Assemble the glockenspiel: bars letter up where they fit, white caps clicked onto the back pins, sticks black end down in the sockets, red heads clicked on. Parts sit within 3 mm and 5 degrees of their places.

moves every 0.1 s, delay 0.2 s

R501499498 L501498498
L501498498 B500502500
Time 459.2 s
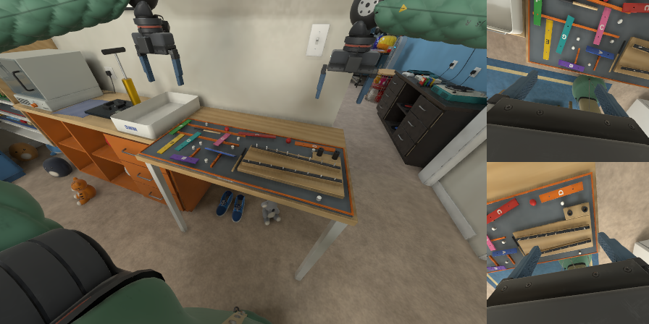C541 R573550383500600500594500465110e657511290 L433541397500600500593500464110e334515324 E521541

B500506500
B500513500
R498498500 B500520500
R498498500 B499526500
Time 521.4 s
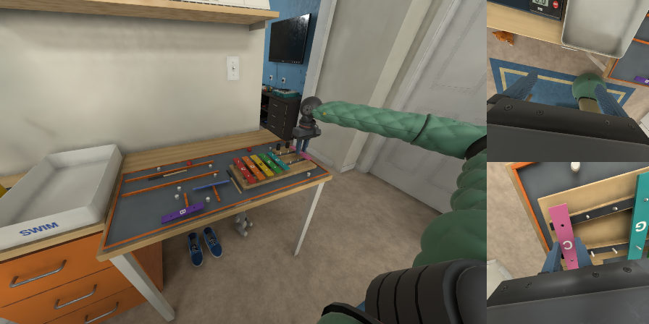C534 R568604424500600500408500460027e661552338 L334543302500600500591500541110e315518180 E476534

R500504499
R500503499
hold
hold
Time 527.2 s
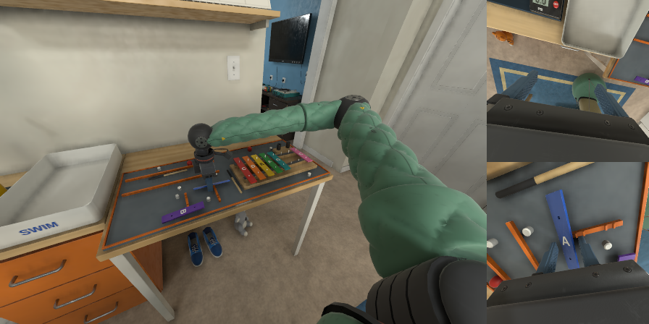C534 R464615374500600500537500407040e588543387 L334543302500600500591500541110e316518180 E476534

R498499508
R498499508
R498499507e494500502
R499499506e494497501
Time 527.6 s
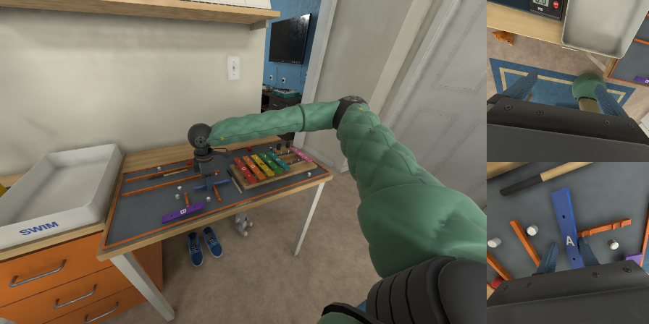C534 R462615376500600500537500407040e587544387 L334543302500600500591500541110e316518180 E476534

R499499505e494499501
R500499503e495503501
Re496504502
R502499497
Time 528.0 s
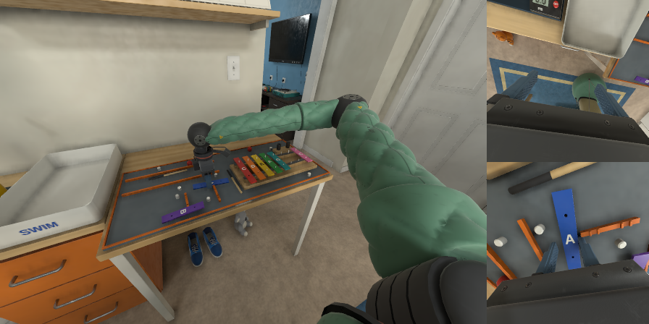C534 R461615379500600500537500407040e586542387 L334543302500600500591500541110e316518180 E476534

R503499494
R503499494
hold
hold
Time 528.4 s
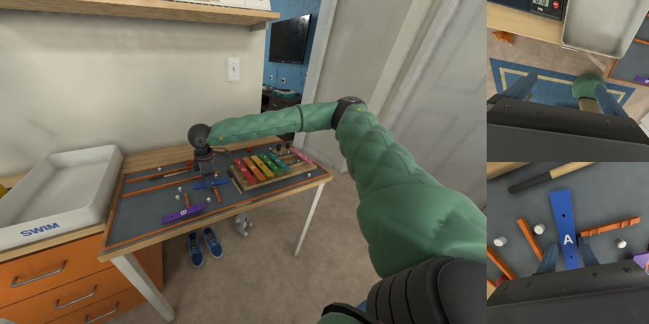C534 R462616378500600500537500407040e587544387 L334544302500600500591500541110e316518180 E476534

hold
R501499501500504500500
R500500501500507500460
R500500501
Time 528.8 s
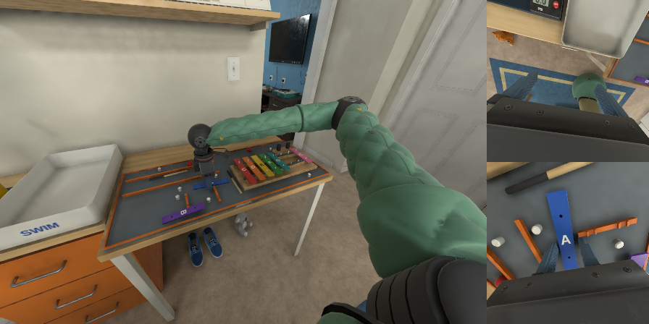C534 R462616378500600500536500407040e587544387 L334544302500600500591500541110e316518180 E476534

R501500500500502500500
hold
hold
R501500500
hold
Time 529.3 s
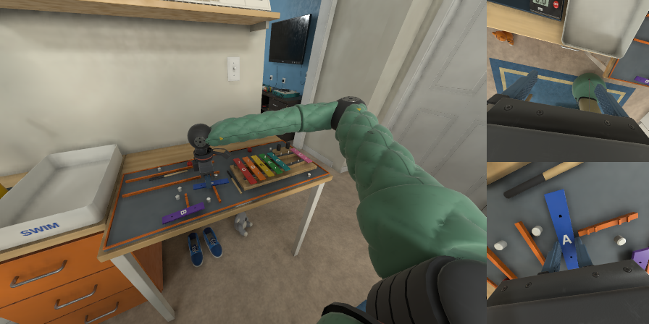C534 R462616378500600500531500405027e587544388 L334544302500600500591500541110e316518180 E476534

hold
R501495500
R501490500
R501483499
R503477499500499500500
R509470502500494500500e506486496
R519466507500488500500
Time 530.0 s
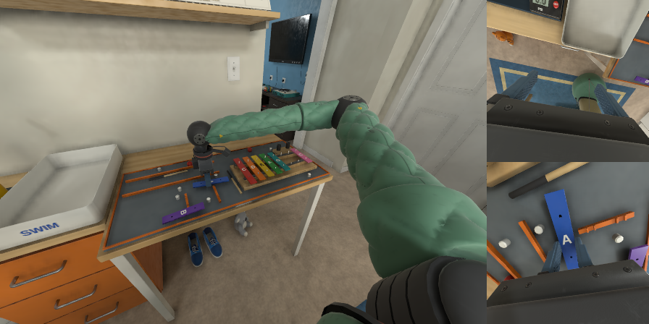C534 R462613378500600500530500405027e587543387 L334544302500600500591500541110e316518180 E476534

R536470513500481500500
R550479517500475500500
R556490520500472500500
R556496521500470500500e548509480
